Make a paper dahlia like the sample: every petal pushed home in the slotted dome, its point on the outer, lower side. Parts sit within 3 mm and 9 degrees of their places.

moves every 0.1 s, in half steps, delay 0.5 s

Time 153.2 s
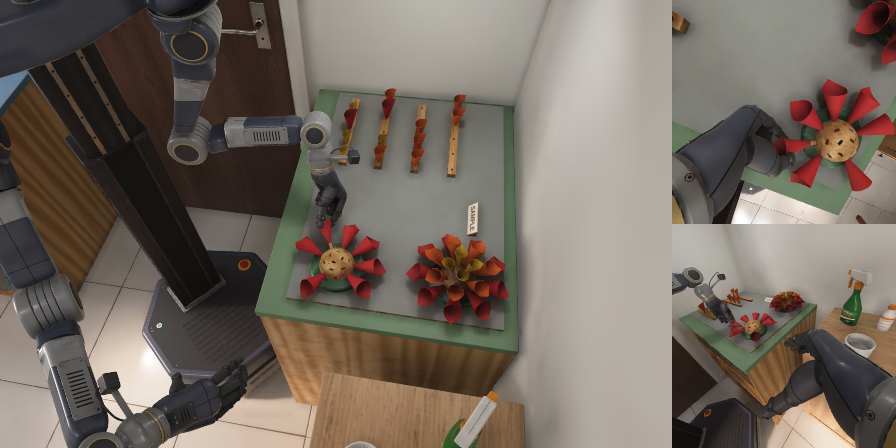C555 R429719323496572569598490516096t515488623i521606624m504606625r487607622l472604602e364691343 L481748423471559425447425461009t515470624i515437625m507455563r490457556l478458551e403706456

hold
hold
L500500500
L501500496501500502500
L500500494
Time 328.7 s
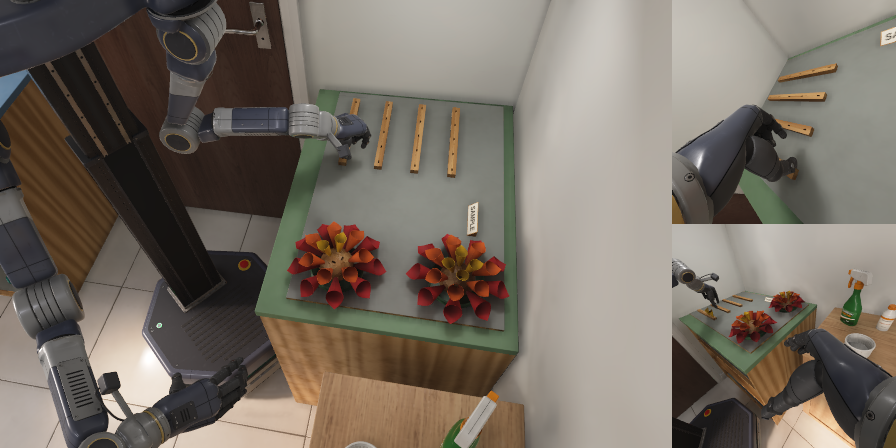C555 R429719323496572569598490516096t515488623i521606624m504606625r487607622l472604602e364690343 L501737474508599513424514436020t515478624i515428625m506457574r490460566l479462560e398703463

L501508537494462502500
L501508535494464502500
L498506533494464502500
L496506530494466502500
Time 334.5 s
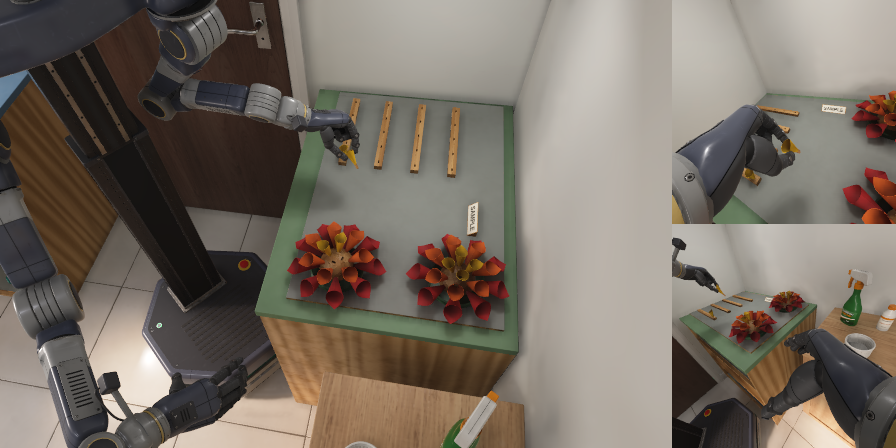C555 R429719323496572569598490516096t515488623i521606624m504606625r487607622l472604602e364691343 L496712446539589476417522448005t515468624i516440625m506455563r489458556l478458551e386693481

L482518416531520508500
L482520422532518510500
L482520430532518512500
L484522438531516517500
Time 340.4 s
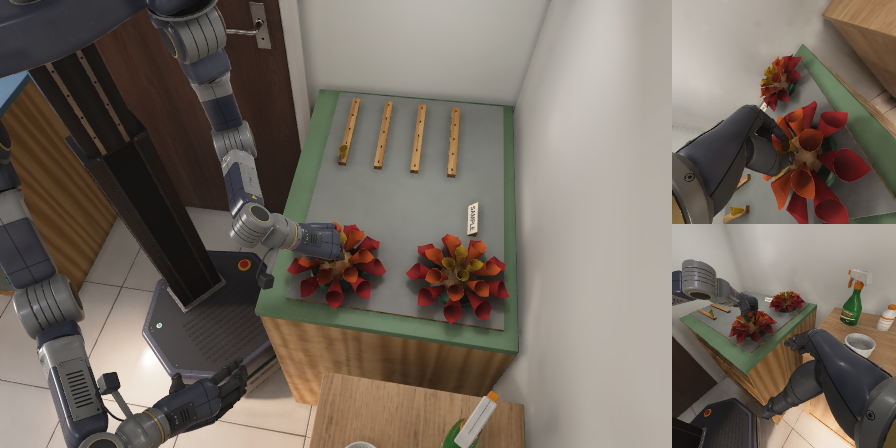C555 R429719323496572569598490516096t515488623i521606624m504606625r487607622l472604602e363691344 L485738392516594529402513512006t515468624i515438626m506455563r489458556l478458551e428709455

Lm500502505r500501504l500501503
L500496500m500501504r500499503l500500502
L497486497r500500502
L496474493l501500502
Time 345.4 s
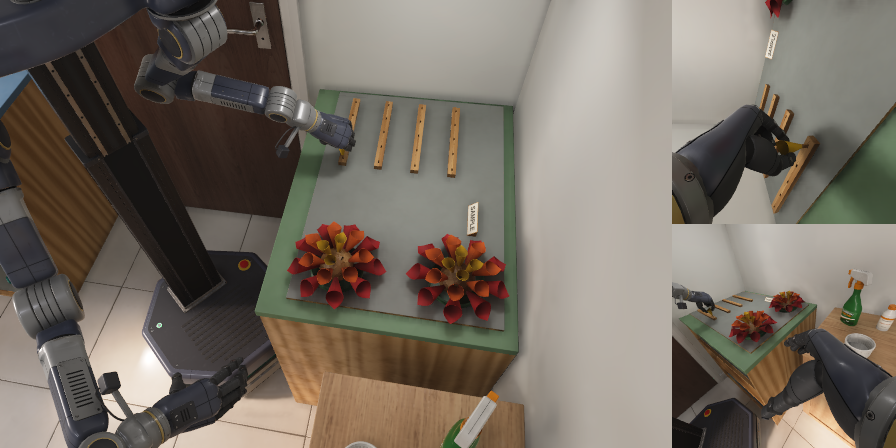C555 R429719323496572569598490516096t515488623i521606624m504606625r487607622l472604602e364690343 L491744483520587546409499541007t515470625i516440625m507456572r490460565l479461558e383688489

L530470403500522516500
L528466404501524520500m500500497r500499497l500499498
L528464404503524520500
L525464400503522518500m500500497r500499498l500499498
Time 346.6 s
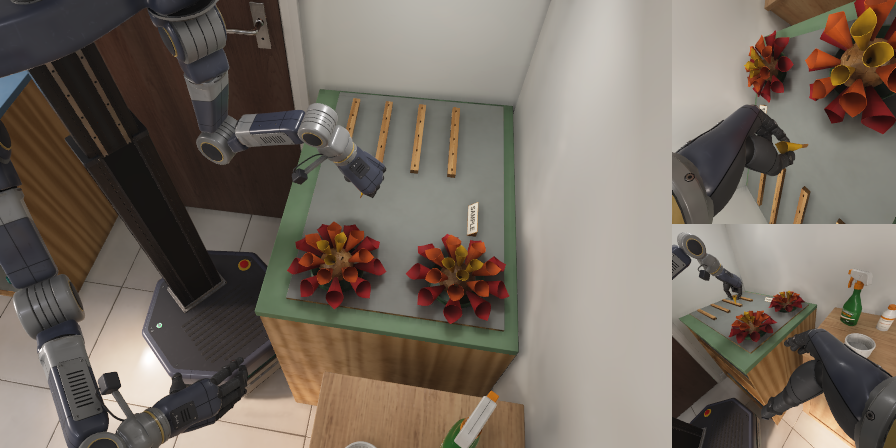C555 R430719323496572569598490516096t515488623i521606624m504606625r487607622l472604602e363691344 L506725428510588546428474564003t515467624i516442625m507456563r490459557l478459551e425708451

L469532446502494499500
L473538470
L480536487
L485528498
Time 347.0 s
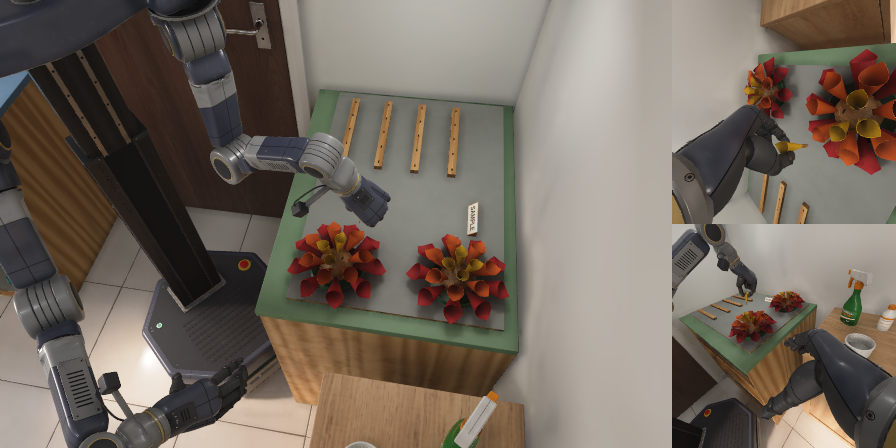C555 R429719323496572569598490516096t515488623i521606624m504606625r487607622l472604602e363691344 L504721408503586551426468559004t515467624i516442625m507455562r490458556l478458551e432706440

L490520503
L495512503
L497506503
hold
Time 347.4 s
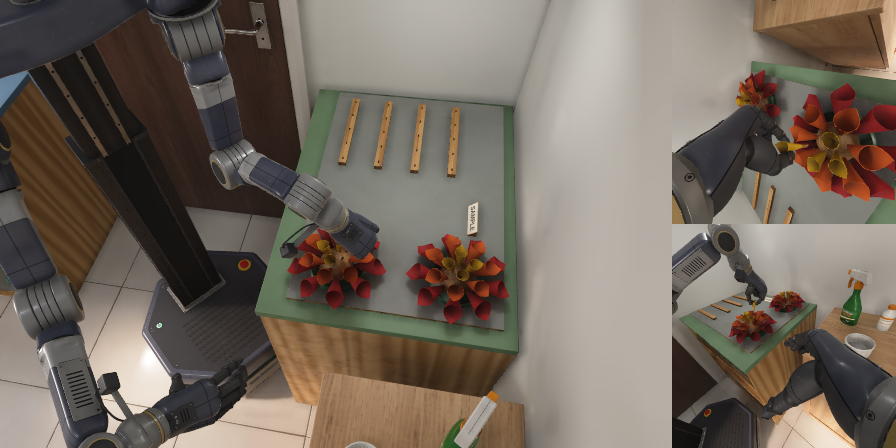C555 R429719323496572569598490516096t515488623i521606624m504606625r487607622l472604602e363691344 L497729394500585553422467553004t515467624i516442625m507455562r489457555l478458551e431706437

L499500502
hold
hold
hold
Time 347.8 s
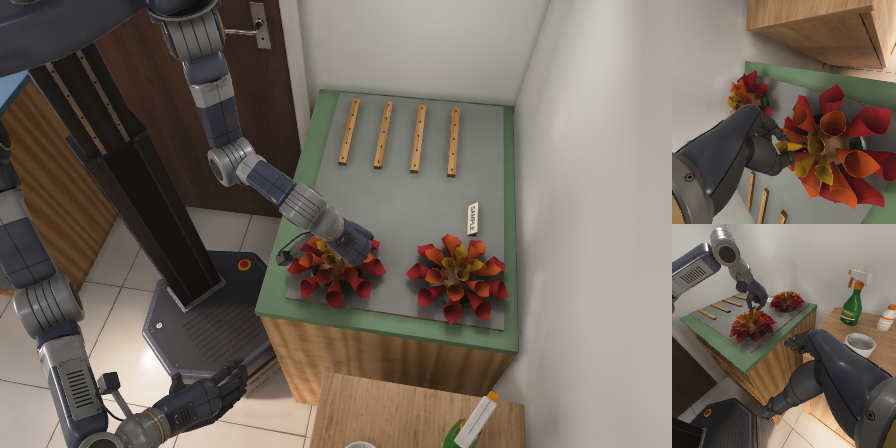C555 R429719323496572569598490516096t515488623i521606624m504606625r487607622l472604602e363691344 L495733394500585553422467553004t515467624i516442625m507455562r489457555l478458551e430706439

L500502500502496501500
L499506498505494503500
L498506499
L498506501
L497504503
L497502503
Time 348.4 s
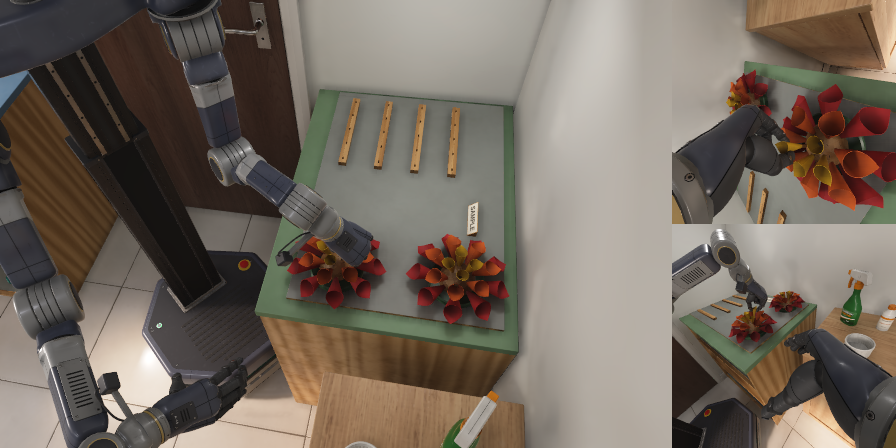C555 R429719323496572569598490516096t515488623i521606624m504606625r487607622l472604602e363691344 L495733394500585553422467554004t515467624i516442625m507455562r489457555l478458551e430706439

L499502502
hold
hold
hold
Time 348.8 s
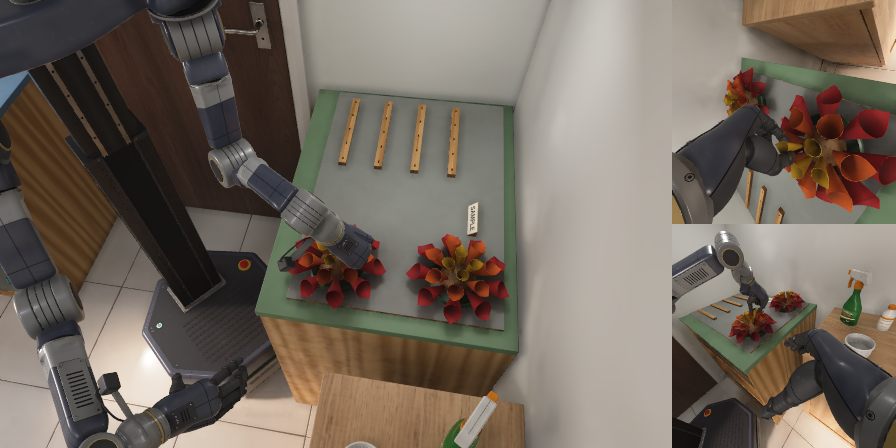C555 R429719323496572569598490516096t515488623i521606624m504606625r487607622l472604602e363691344 L494735394498584555421465551004t515467624i516442625m507455562r489457555l478458551e430706438

L499502502
L497504503
L495508503
L495508503
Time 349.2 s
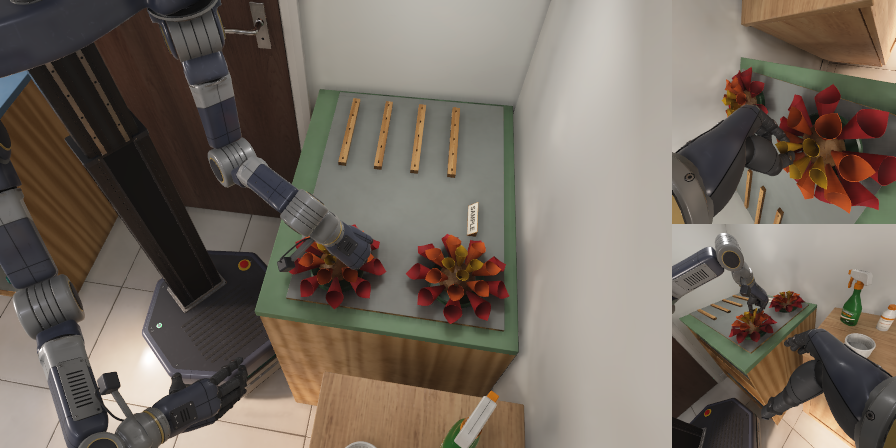C555 R429719323496572569598490516096t515488623i521606624m504606625r487607622l472604602e363691344 L494735394498584555421465551004t515467624i516442625m507455562r489457555l478458551e430706438

L495508503
L497508503
L497506503
L497504503
hold
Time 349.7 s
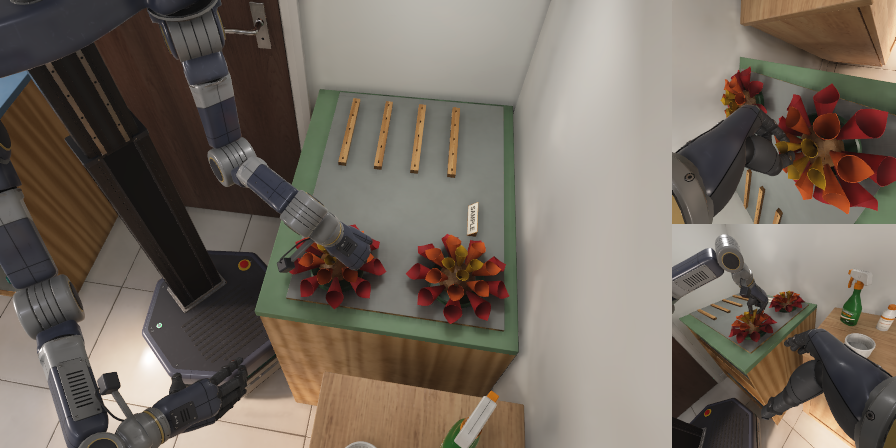C555 R429719323496572569598490516096t515488623i521606624m504606625r487607622l472604602e363691344 L494737394498584555421465551004t515467624i516442625m507455562r489457555l478458551e430706439

hold
Lt502493498i501506498
Lt500498500i500502500
Lt500501500i500499500
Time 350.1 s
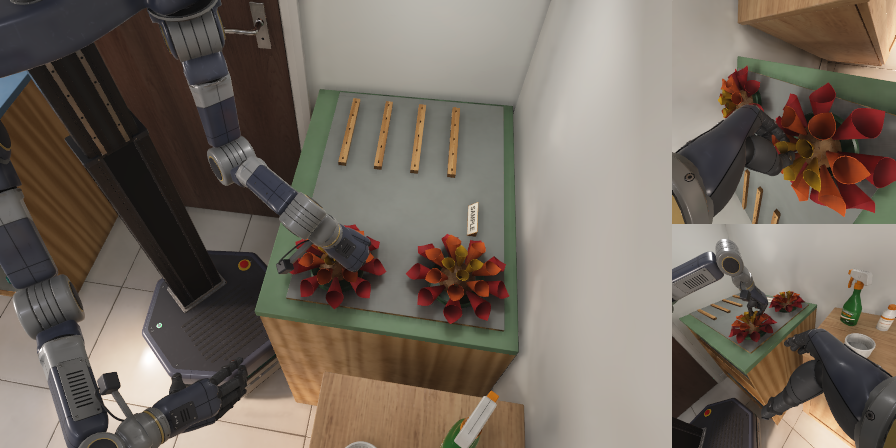C555 R429719323496572569598490516096t515488623i521606624m504606625r487607622l472604602e363691344 L493738395498584555421465551004t515467624i516442625m507455562r489457555l478458551e429707440

Lt500502500i500498500
Lt500503500i500497500
Lt500504500i499496500
Lt500508500i499491500m500501505r500502504l501502503
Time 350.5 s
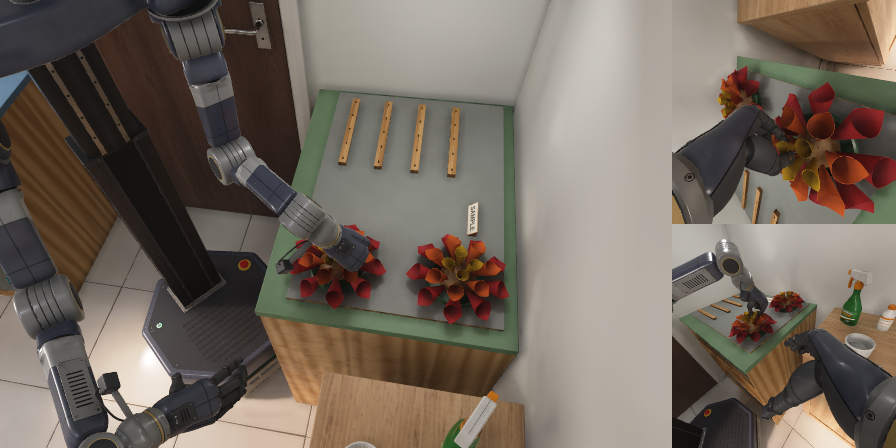C555 R429719323496572569598490516096t515488623i521606624m504606625r487607622l472604602e363691344 L493738394498584555421465551004t515467624i516442625m507455562r489457555l478458551e429707440

Lt500506500m500500505l501503505
Li500494500m499500506r500502507l501502506
Li500496500m499500503r500500504
Li500496500m500502505r500500502l500500504
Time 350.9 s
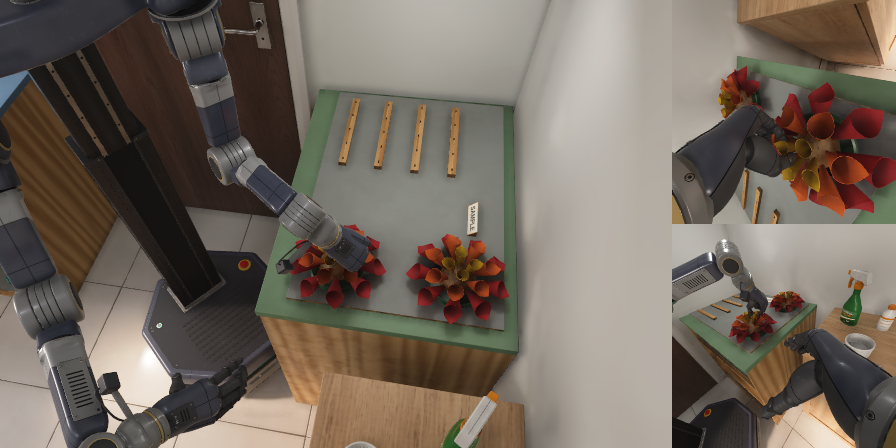C555 R429719323496572569598490516096t515488623i521606624m504606625r487607622l472604602e363691344 L493738395498584555421465551009t515471624i516438625m507455562r489457555l478458551e429707440

Lr500500502l500500502
L500498500i499497500m500501504l500500502
L501486498i499497501r500500502l501500501
L503472495r500500502
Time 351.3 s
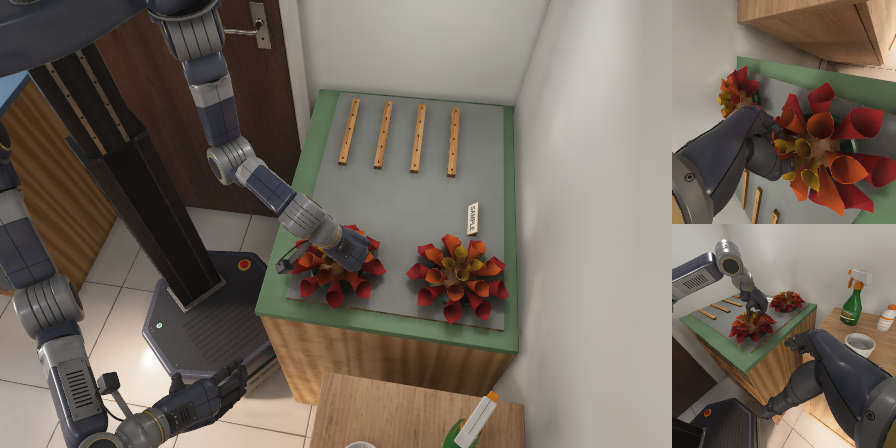C555 R429719323496572569598490516096t515488623i521606624m504606625r487607622l472604602e363691344 L493738394498584555421465551018t515476624i515432625m506455568r490459561l478461556e429707440

L504464493498500501500i500500501
L502464493496498499500i500502500r500501501
L499472498492494494500
L495482503485492490500
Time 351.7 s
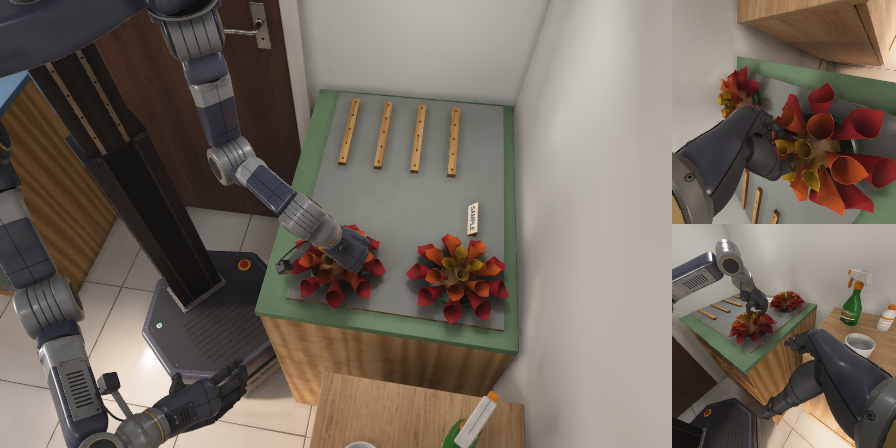C555 R429719323496572569598490516096t515488623i521606624m504606625r487607622l472604602e363691344 L493737394498584555421465551019t515477624i515429625m506457573r490459564l478461559e429706439

L485484512478488485500
L476480521475486482500
L467474531472484480500
L457470540472484479500
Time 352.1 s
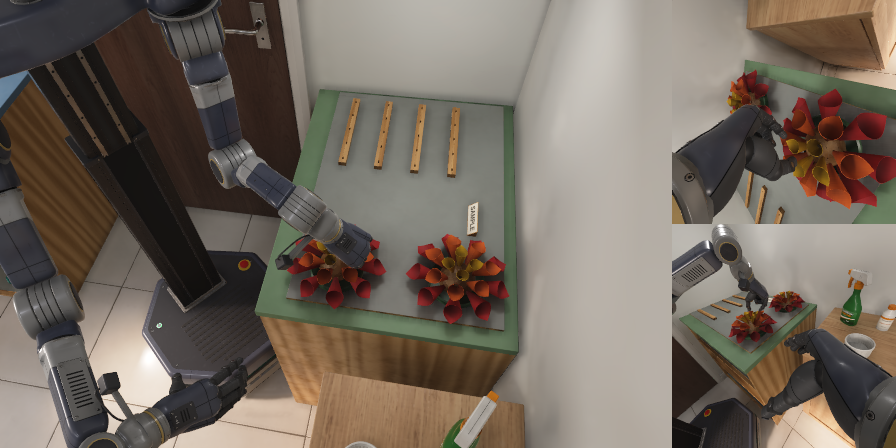C555 R429719323496572569598490516096t515488623i521606624m504606625r487607622l472604602e363691344 L494731392498585552420467551019t515477624i515428626m506457573r490459566l479461559e431706437

L446468547472484480500
L439468551472484480500
L438468554472482480500
L437470552472484480500e498472616
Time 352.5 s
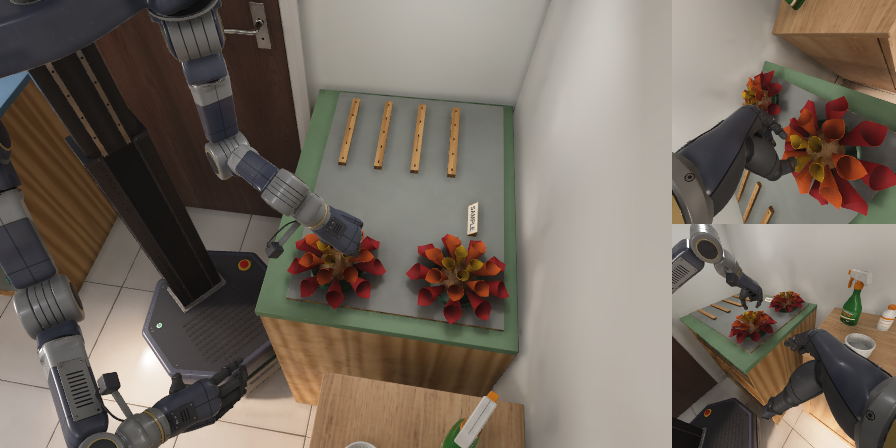C555 R429719323496572570598490516096t515488623i521606624m504606625r487607622l472604602e363691344 L490727395504593537413485547019t515477624i515429626m506457573r490460566l479461559e427708445

L444474546473484482500e509466603
L452480539476486486500
L463486531480488487500
L471490522485490490500
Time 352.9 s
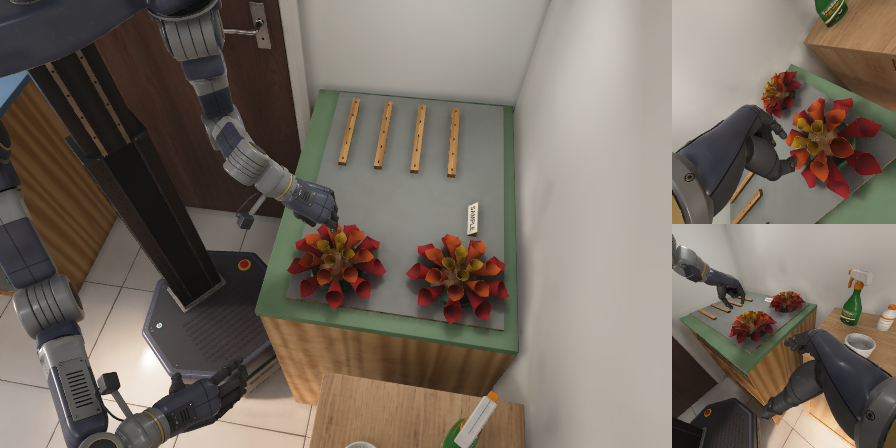C555 R429719323496572570598490516096t515488623i521606624m504606625r487607622l472604602e363691344 L479720404516597518407509536019t515477624i515429626m506457573r490460566l479461559e421708468

L479492516490492492500
L485496512493494496500
L488498509495496497500
L493500506
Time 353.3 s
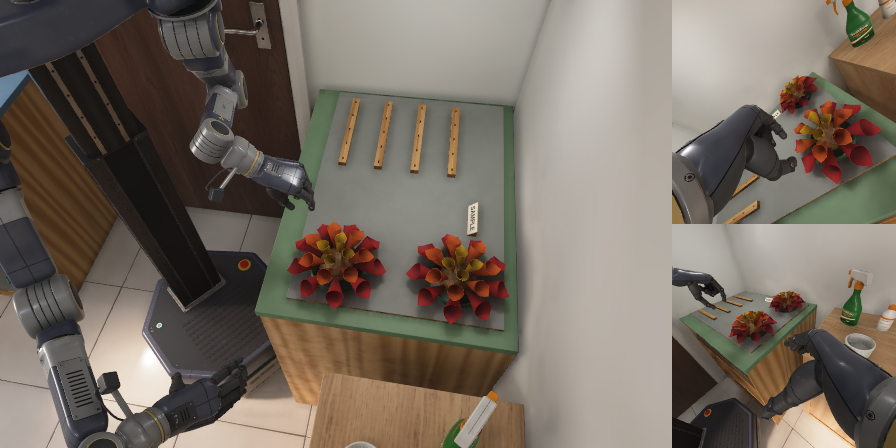C555 R429719323496572569598490516096t515488623i521606624m504606625r487607622l472604602e364691343 L468715413528596501406527523019t515477624i515429626m506457573r490460566l479461559e421700491

L497500503
hold
hold
L499500502
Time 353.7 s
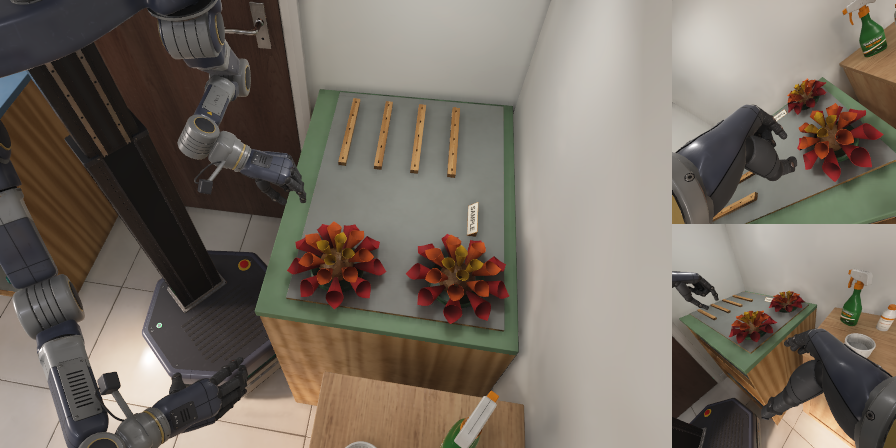C555 R429719323496572569598490516096t515488623i521606624m504606625r487607622l472604602e364691343 L464713416533594495407534515019t515477624i515429626m506457573r490460566l479461559e423696499

hold
hold
hold
hold
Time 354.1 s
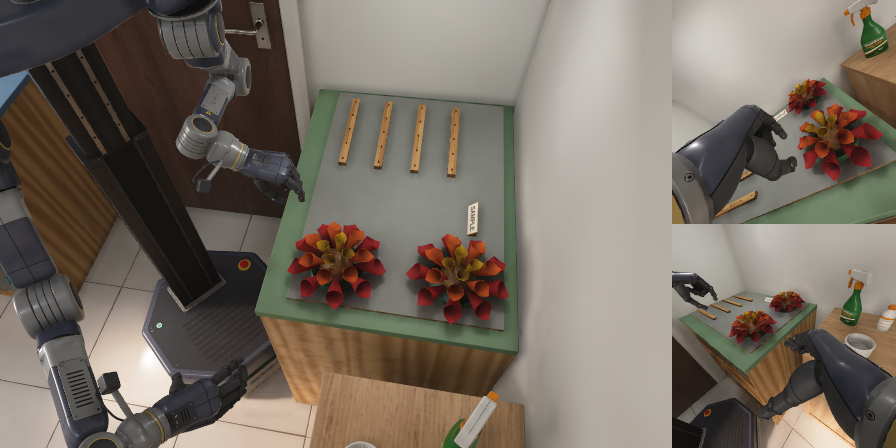C555 R429719323496572569598490516096t515488623i521606624m504606625r487607622l472604602e364691343 L463713416534594494407534515019t515477624i515429626m506457573r490460566l479461559e423696499

hold
hold
hold
hold
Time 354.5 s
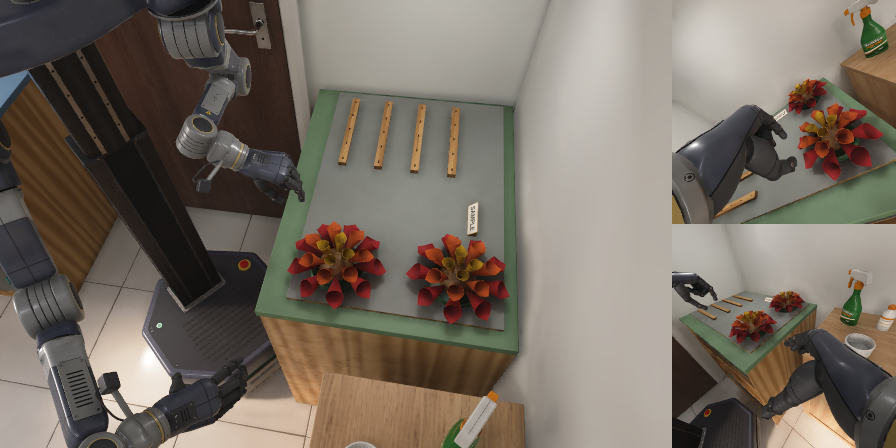C555 R429719323496572569598490516096t515488623i521606624m504606625r487607622l472604602e364691343 L463713416534594494407534515019t515477624i515429626m506457573r490460566l479461559e423696499

done
